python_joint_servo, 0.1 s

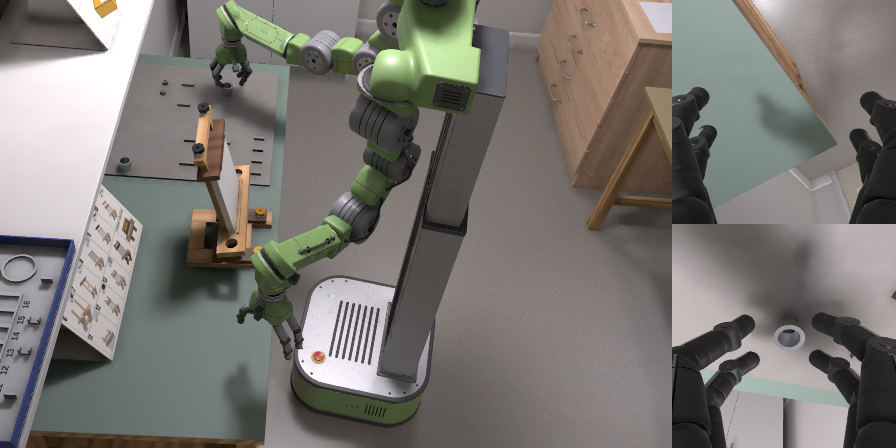R joints 21 19 39 35 141 107 98, 586 -412 88, 5 -11 -99, 89 46 0, 46, tips 18 -31 147, 18 31 147, -18 31 147, -18 -31 146. L joints 62 -25 58 83 111 158 21, 241 500 149, 0 0 -100, -88 47 0, 124, tips 19 71 146, 18 -70 147, -18 -70 147, -18 70 147. Torso joints 784. Base. Camera 72 1384 1579, 4 -65 -76, -98 -18 10
right.servo_j([0.365, 0.338, 0.689, 0.606, 2.464, 1.869, 1.707])
right.gripper.move(0.046)
right.move_thumb(0.018, -0.031, 0.147)
right.move_index(0.018, 0.031, 0.147)
right.move_middle(-0.018, 0.031, 0.147)
right.move_ring(-0.018, -0.031, 0.146)
left.servo_j([1.085, -0.429, 1.012, 1.452, 1.937, 2.761, 0.365])
left.gripper.move(0.124)
left.move_thumb(0.019, 0.071, 0.146)
left.move_index(0.018, -0.070, 0.147)
left.move_middle(-0.018, -0.070, 0.147)
left.move_ring(-0.018, 0.070, 0.147)
torso.move(0.784)
base.move(0.000, 0.000, 0.000)

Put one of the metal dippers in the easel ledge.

right.servo_j([0.362, 0.361, 0.672, 0.594, 2.467, 1.861, 1.710])
right.move_index(0.018, 0.030, 0.147)
right.move_middle(-0.018, 0.030, 0.147)
right.move_ring(-0.018, -0.030, 0.146)
left.servo_j([1.083, -0.428, 1.011, 1.451, 1.936, 2.762, 0.366])
left.move_thumb(0.019, 0.070, 0.146)
left.move_middle(-0.018, -0.071, 0.147)
left.move_ring(-0.018, 0.071, 0.147)
